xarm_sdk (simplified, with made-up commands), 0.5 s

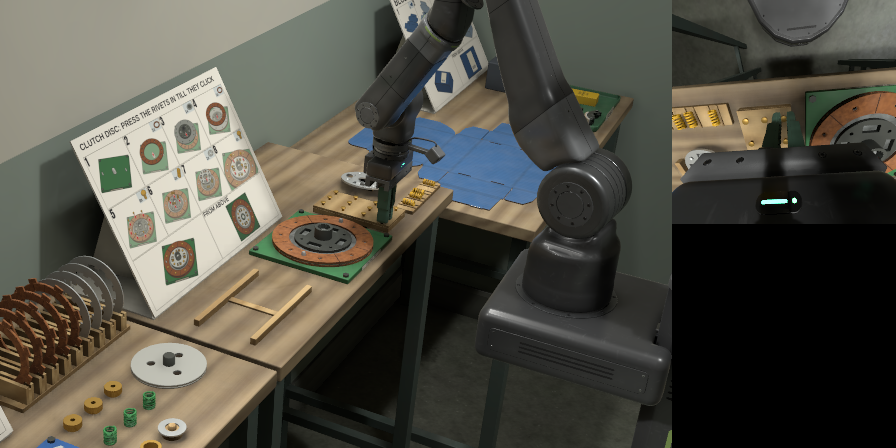R 432 -121 30, 0 0 -100, 1 100 0, 8. Base. Camera -200 1625 939, 34 -82 -45, -91 -42 7
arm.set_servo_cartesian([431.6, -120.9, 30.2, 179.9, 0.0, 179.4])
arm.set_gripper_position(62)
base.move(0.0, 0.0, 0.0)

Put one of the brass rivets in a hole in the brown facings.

arm.set_servo_cartesian([436.7, -112.7, 51.7, 180.0, 0.1, 179.3])
arm.set_gripper_position(3)
